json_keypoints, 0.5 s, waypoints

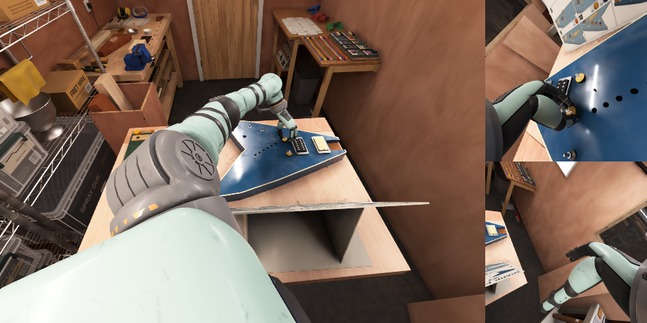R 340 39 574, 0 0 -100, 100 0 0, 81, tips 13 -10 103, 18 89 104, 3 90 105. L 469 509 56, 0 -1 -100, -39 92 -1, 13, tips 14 -26 104, 20 -53 105, 5 -51 105. Base. Head 60 49. Camera 32 72 605, 32 57 -75, 87 -50 0
{"right": {"points": [340.3, 39.0, 693.7, 289.9, 38.7, 573.7, 390.5, 38.9, 573.7], "thumb": [12.6, -10.3, 103.3], "index": [17.8, 89.0, 104.3], "middle": [3.4, 89.6, 105.3]}, "left": {"points": [469.3, 509.9, 176.1, 462.9, 524.1, 56.0, 476.0, 493.8, 56.2], "thumb": [13.9, -26.5, 104.4], "index": [19.9, -52.6, 105.1], "middle": [4.7, -51.4, 105.4]}, "base": [0.0, 0.0, 0.000], "head": [1.052, 0.850]}

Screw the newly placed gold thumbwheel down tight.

{"right": {"points": [341.5, 37.7, 693.3, 291.0, 37.5, 573.4, 391.6, 37.7, 573.3]}, "left": {"points": [471.0, 509.4, 180.1, 462.8, 523.2, 60.1, 478.1, 494.1, 60.2], "thumb": [13.8, -25.4, 104.6], "index": [20.4, -53.8, 105.3], "middle": [4.1, -51.8, 105.4]}, "base": [-0.1, 0.0, 0.001], "head": [1.049, 0.849]}
